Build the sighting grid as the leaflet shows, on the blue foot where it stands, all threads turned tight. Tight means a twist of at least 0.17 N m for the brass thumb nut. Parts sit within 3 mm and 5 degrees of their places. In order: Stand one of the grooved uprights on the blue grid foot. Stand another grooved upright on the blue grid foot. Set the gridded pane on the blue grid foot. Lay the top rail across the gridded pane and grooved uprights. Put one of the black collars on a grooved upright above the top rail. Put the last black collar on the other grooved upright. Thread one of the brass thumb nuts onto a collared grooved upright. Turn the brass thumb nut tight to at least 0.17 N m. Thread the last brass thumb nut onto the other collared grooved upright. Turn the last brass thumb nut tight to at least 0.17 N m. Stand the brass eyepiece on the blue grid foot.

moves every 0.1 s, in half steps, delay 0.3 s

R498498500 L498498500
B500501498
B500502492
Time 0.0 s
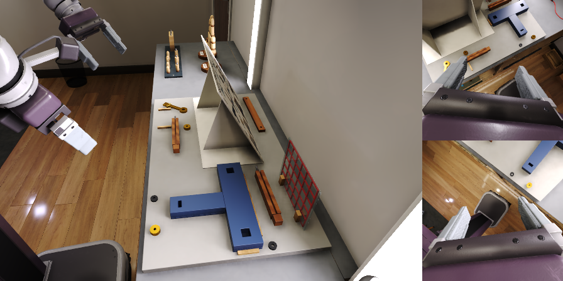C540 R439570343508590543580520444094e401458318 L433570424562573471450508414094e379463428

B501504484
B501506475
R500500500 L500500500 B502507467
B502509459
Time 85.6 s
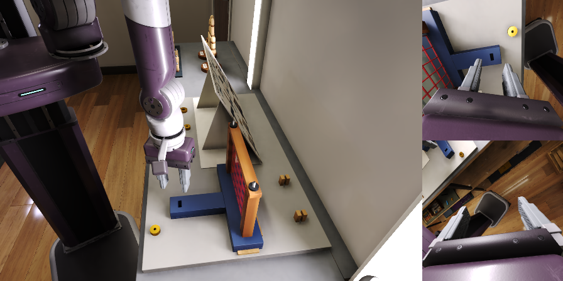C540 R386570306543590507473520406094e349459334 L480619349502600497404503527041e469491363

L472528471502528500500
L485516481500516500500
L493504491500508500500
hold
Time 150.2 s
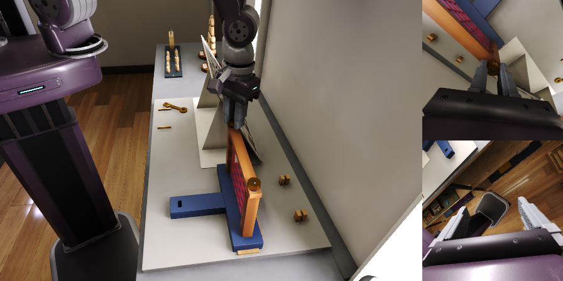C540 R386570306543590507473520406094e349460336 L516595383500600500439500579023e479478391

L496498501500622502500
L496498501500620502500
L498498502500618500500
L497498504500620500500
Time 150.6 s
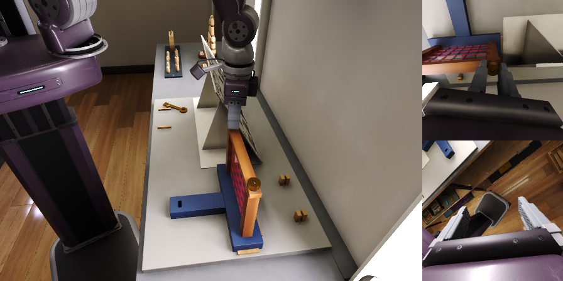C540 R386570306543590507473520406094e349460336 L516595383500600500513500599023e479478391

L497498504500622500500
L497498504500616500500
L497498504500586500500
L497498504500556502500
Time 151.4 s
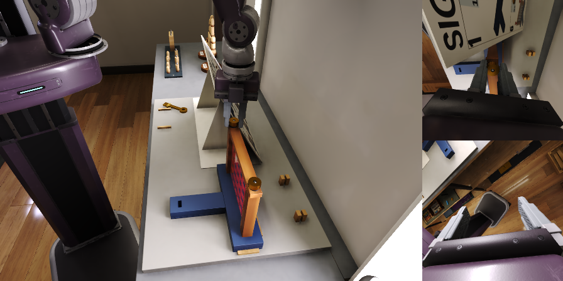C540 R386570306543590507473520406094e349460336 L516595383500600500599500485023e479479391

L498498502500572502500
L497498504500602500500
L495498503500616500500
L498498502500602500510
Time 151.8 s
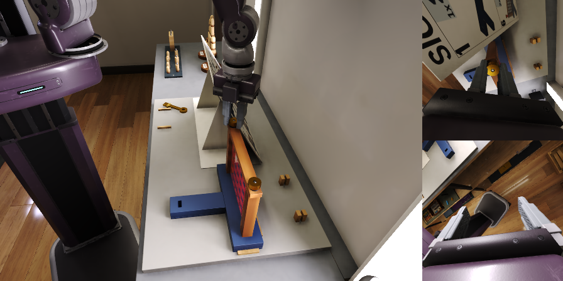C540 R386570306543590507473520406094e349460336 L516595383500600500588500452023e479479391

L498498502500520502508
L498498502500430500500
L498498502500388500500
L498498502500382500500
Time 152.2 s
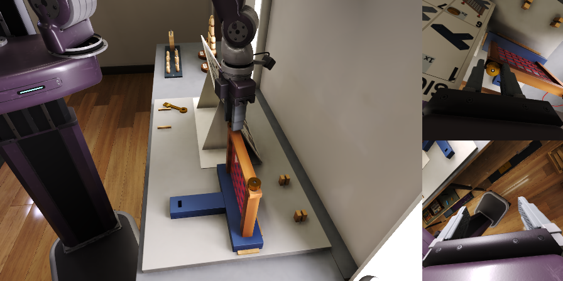C540 R386570306543590507473520406094e349460336 L516595383500600500534500406033e479479392

L498498500500380500500
L498498500500380500500
L498498502500380500500
L498498502502380500500
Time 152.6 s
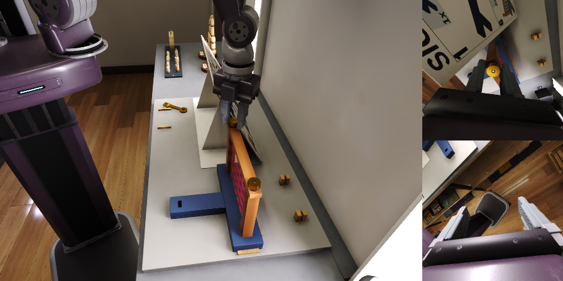C540 R386570306543590507473520406094e349460336 L516595383500600500591500459031e479479392

L498498500502378500500
L498498500500380500500
L498498502500380498500
L498498502500380498500
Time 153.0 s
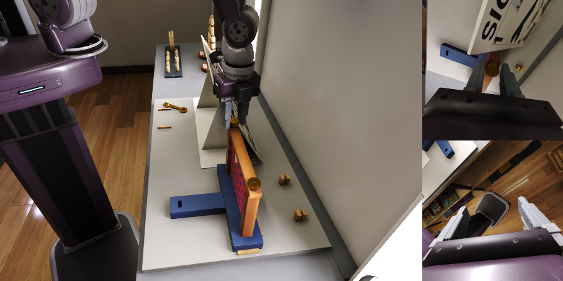C540 R386570306543590507473520406094e349460336 L516595383500600500593500536031e479479392

L496498499500380500500
L496498499500382500500
L498498502500380500500
L498498502500380500500
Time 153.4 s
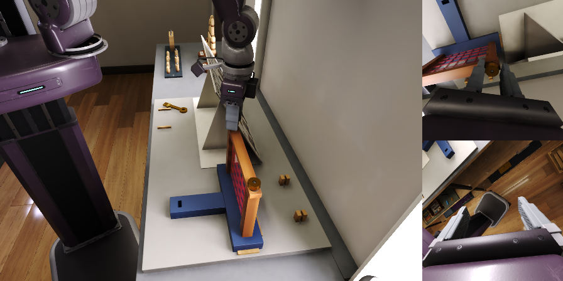C540 R386570306543590507473520406094e349460336 L516595383500600500519500598031e479479392

L498498502500382500500
L498496500500380498500
L498496500500378498500
L498498500500380500500
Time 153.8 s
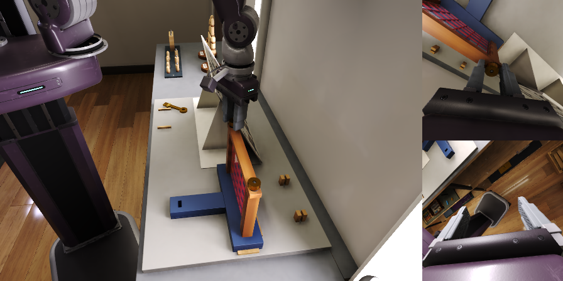C540 R386570306543590507473520406094e349460336 L516595383500600500436499577031e479479392

L498498502500382500500
L500498502500380498500
L498498500500380498500
L498498500500388500500
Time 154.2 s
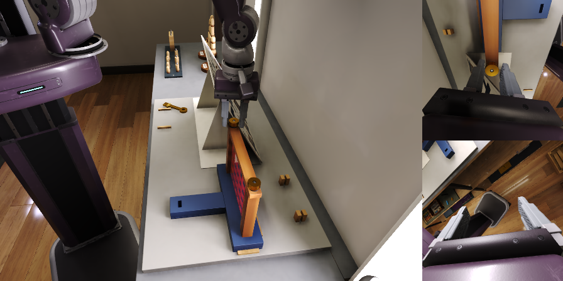C540 R386570306543590507473520406094e349460336 L516595383500600500400500497031e479479392

L498498502500430500500
L498498502500474500500
hold
hold
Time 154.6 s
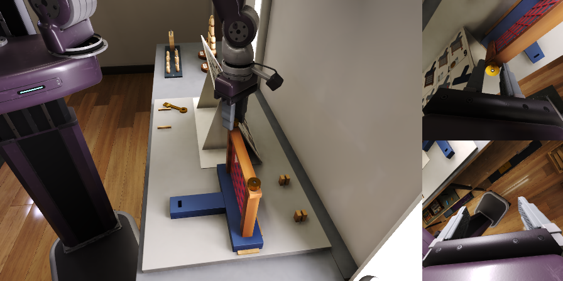C540 R386570306543590507473520406094e349460336 L516595383500600500434500425031e479479392

L498498500500548500486
L498498500500596500500
L498498502500614500500
L496498501500614500500
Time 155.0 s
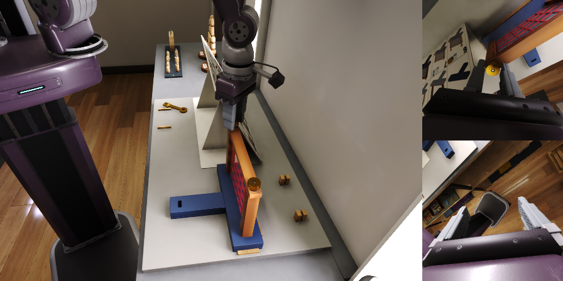C540 R386570306543590507473520406094e349460336 L516595383500600500438500421031e479479392

L496498501500614500492
L496498501500614500500
L498498502500614502500
L498498502500614502500
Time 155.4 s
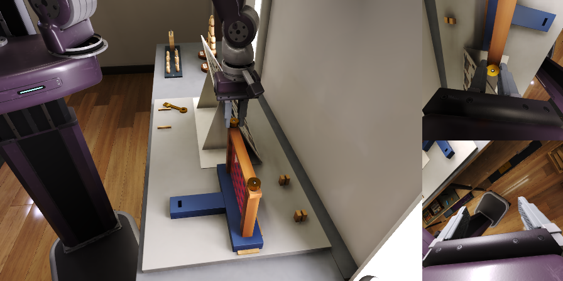C540 R386570306543590507473520406094e349460336 L516595383500600501400500497024e479479392

L496498501500614502500
L496498501500614502500
L496498501500614502500
L496498501500614500500
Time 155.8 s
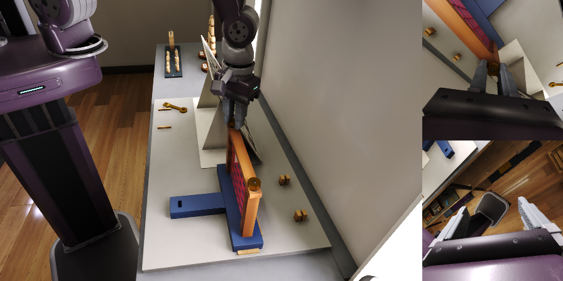C540 R386570306543590507473520406094e349460336 L516595383500600500424500565024e479479392

L496498501500614500500
L498498502500612500500
L498498502500612502500
L498498502500614502500
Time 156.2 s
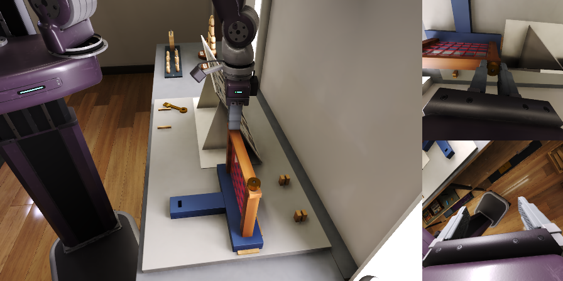C540 R386570306543590507473520406094e349460336 L516595383500600500511500599024e479479392

L495498503498614500500
L495498503498612500500
L495498503500614500500
L497498504500614500500
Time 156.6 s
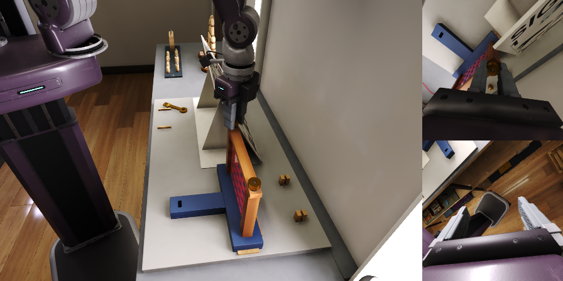C540 R386570306543590507473520406094e349460336 L516595383500600501582500557024e479479391

L497498504500614500500
L498498502500614500500
L498498502500614500500
L498500502500614500500
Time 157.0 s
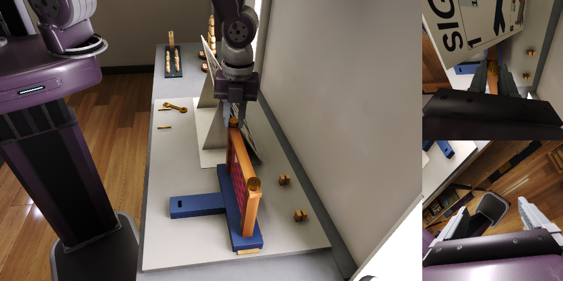C540 R386570306543590507473520406094e349460336 L516595383500600500597500477024e479479392

L497500504500614500500
L498498502500480500500
hold
hold
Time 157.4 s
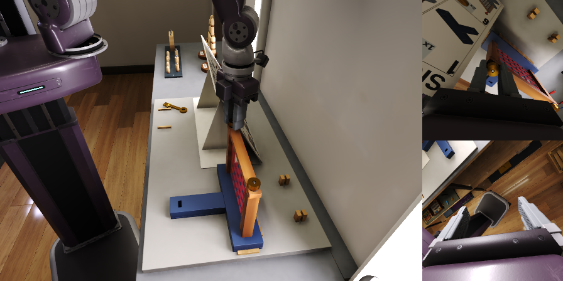C540 R386570306543590507473520406094e349460336 L516595383500600500547500412024e479479392

hold
hold
L498498500500508500490
L498498500500518500500
L496498499500522500500
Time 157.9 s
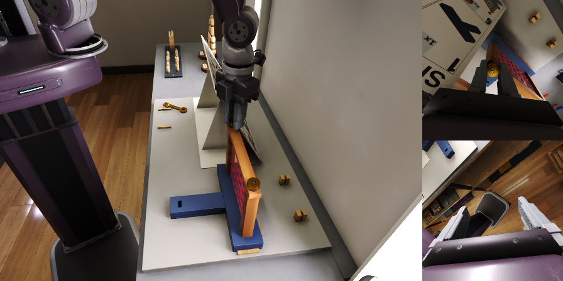C540 R386570306543590507473520406094e349460336 L516595383500600500563500422023e479479392

L496498499500520500500
L498498500500512500500
hold
hold
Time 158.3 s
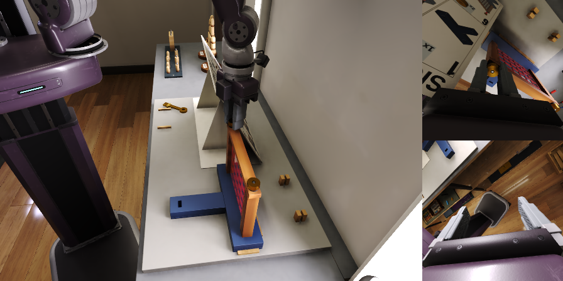C540 R386570306543590507473520406094e349460336 L516595383500600500553500415023e479479392

L496498499500510500500
L496498499500520500500
L498498500500524500500
L498498500500524500500
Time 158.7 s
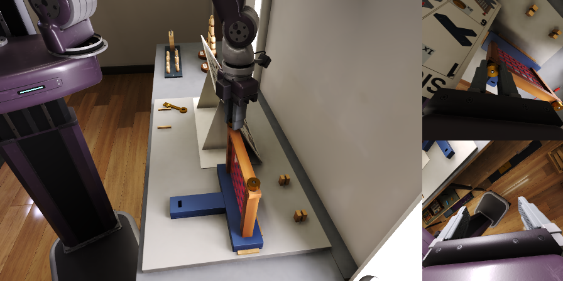C540 R386570306543590507473520406094e349460336 L516595383500600500550500413023e479479392

L498498500500516500500
hold
hold
L496498501500502500512
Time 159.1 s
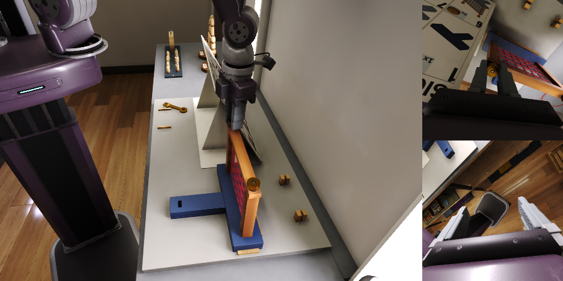C540 R386570306543590507473520406094e349460336 L516595383500600500535500406023e479479392

hold
hold
hold
L498496500
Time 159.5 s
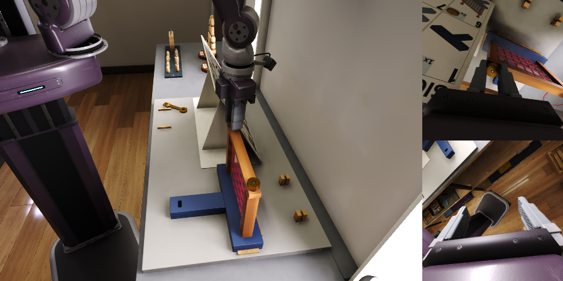C540 R386570306543590507473520406094e349460336 L516595383500600500534500406025e479479392

L498488500
L498478502
L497464504
L497448508
L497432520
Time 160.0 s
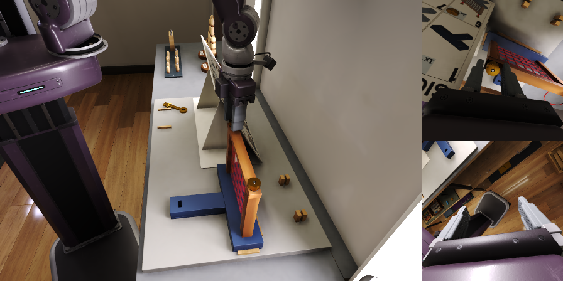C540 R386570306543590507473520406094e349460336 L516594383500600500534500406035e478479392

L495424532
L483426544
L469434554500498500497
L446450556500492500500
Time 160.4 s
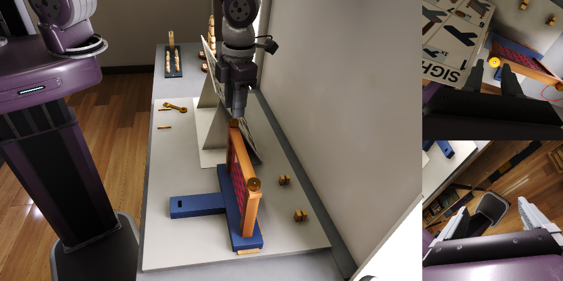C540 R386570306543590507473520406094e349460336 L516584385500600500534500406035e473472394

L428468555502482500500
L416492555506468501500
L411512560506452503500
L420530570508438501500
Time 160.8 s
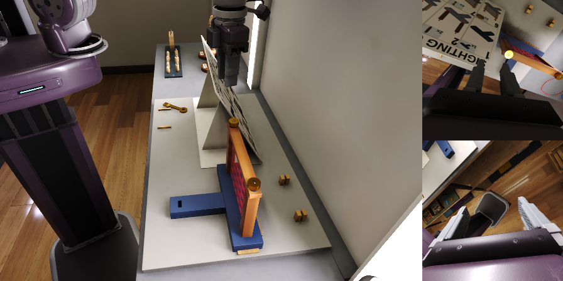C540 R386570306543590507473520406094e349460336 L509570395501600499536499407032e461462401

L435544576508428501500
L452556581508426501500
L462566585508428501497
L470572584508430501497
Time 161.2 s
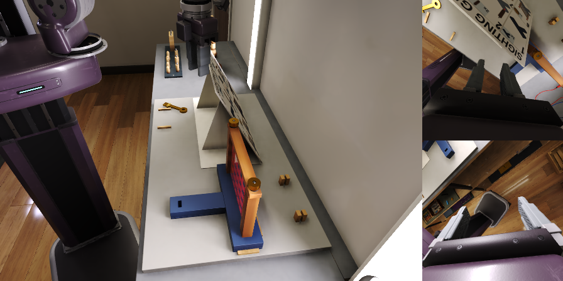C540 R386570306543590507473520406094e349460336 L492572408501600503565502424032e451458406

L474574583508432499497
L476576583510432500500
L476576581510434500500
L476576581508434499500
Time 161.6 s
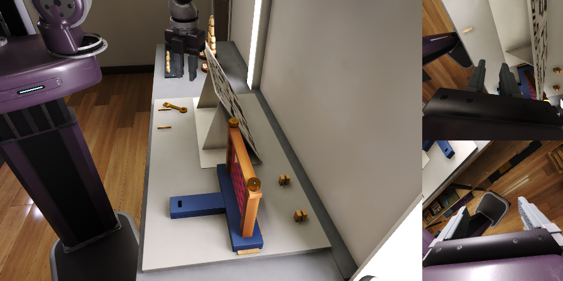C540 R386570306543590507473520406094e349460336 L484586426497600506594505467029e458465415

L476576581508434499500
L475576581508432499500
L473574581510434500500
L471570578510434500500
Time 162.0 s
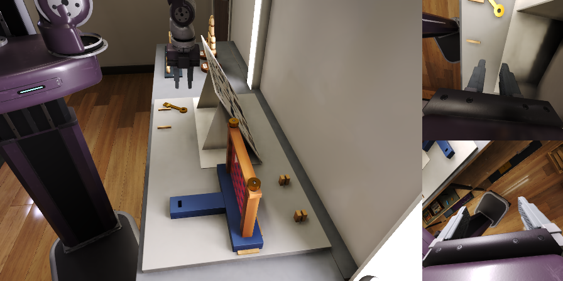C540 R386570306543590507473520406094e349460336 L479600442494599509599505510029e464479428

L472564574508436499500
L475556565508444499500
L479546553506454499500
L484532536506466499500
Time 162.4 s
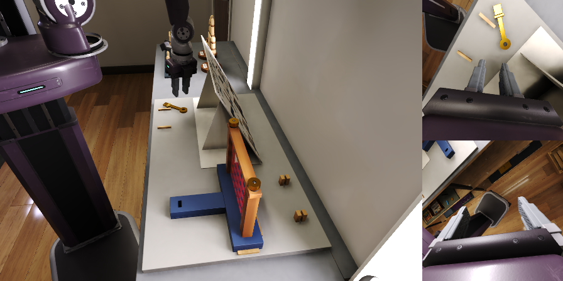C540 R386570306543590507473520406094e349460336 L473619461488599510579503561029e464496441

L488518522504480501500
L492508509502490500500
L498502502
hold
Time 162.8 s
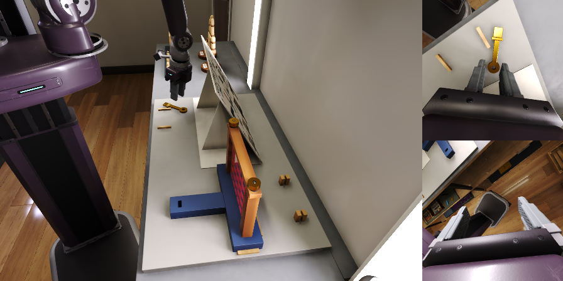C540 R386570306543590507473520406094e349460336 L469629473485599508553501585029e462507450

hold
hold
hold
hold
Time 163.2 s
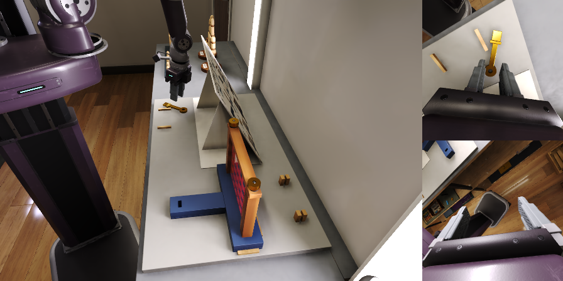C540 R386570306543590507473520406094e349460336 L468630474485598508549500587029e461508451

L500498498
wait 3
Re496508512 L498510498
L496524499
L496538501
L496546501
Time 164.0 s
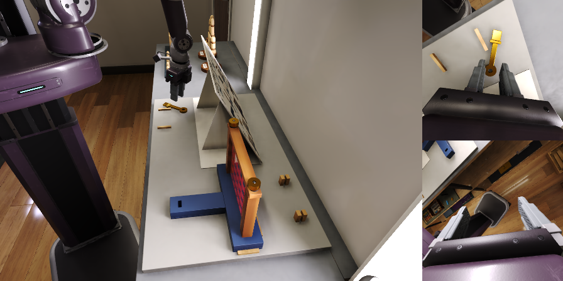C540 R386570306543590507473520406094e349460336 L468630474485598509549500587029e461508451

L496544499
L498534500
L500520500
L498508500
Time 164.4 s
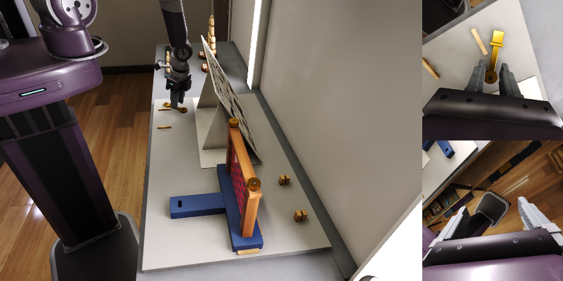C540 R386570306543590507473520406094e348461338 L467638475485598508549500587029e462516452

L500502500502500498488
hold
L500502502500500500500
L500502502
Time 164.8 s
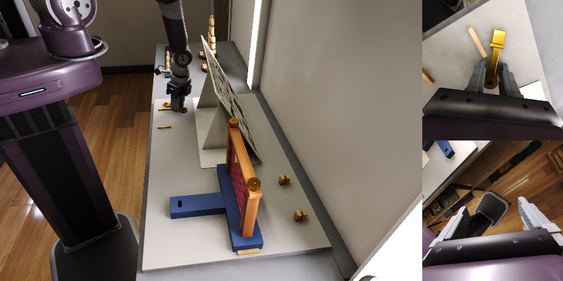C540 R386570306543590507473520406094e348461338 L467643475485599508549500587029e462520453

L500502500500500500483
hold
L498502500
hold
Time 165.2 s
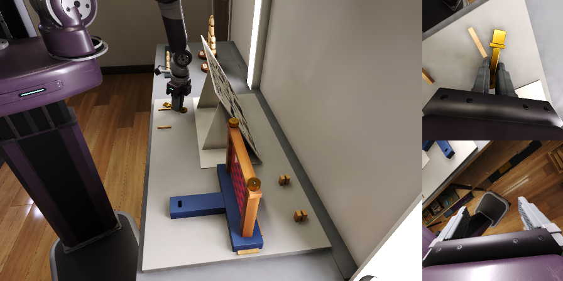C540 R386570306543590507473520406094e348461338 L467643475485599509549500587011e462520453

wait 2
L498498500
L498494500
L498480498
L499464494
L499452480
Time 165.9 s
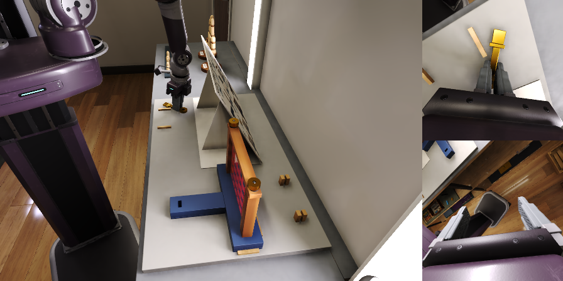C540 R386570306543590507473520406094e348461338 L467643475485599509549500587011e462520453

L500444464
L501442445
L500446427
L502448415
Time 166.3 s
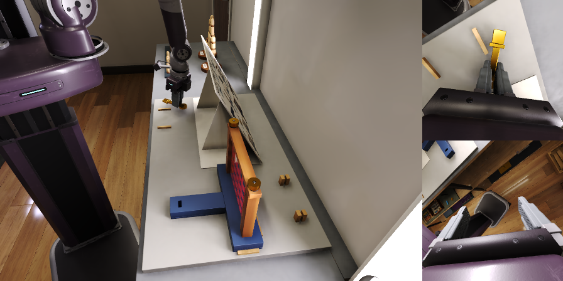C540 R386570306543590506473520406094e348461338 L467637473486599509549499587011e461514451

L501448407
L501450405
L501452407
L501452407498500502500
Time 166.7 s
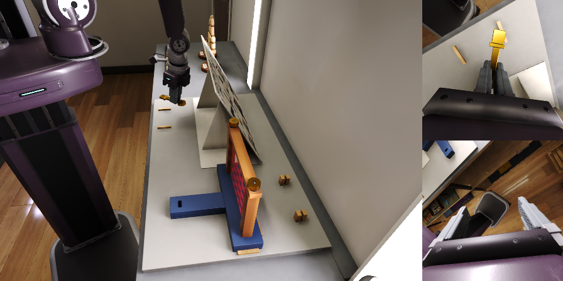C540 R386570306543590506473520406094e348461338 L468625459486598510549499587011e461502439

L501452407
L501452407
L500454411
L501458423
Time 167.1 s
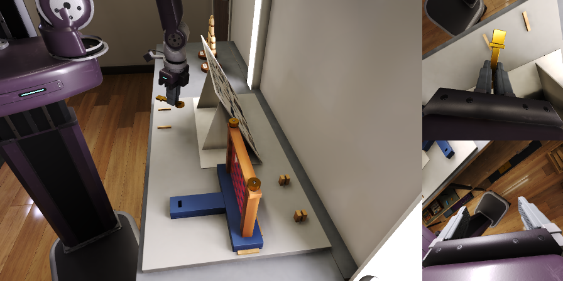C540 R386570306543590506473520406094e348461338 L469614439485598510550499587011e460491424

Re500500502 L500466437e504466462
Re499502504 L499476455e512474476
L501486472e507486485
Re500500502 L500494488e505494493
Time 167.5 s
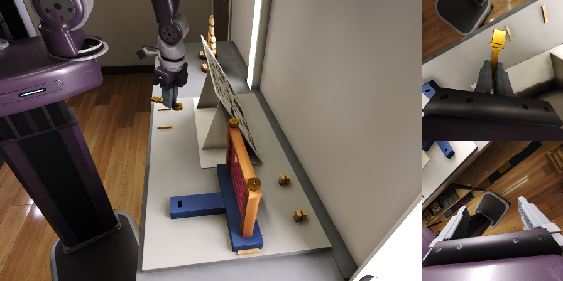C540 R386570306543590506473520406094e348461338 L470606423485598510550499587011e457482411

L499496496
hold
L500498500
hold
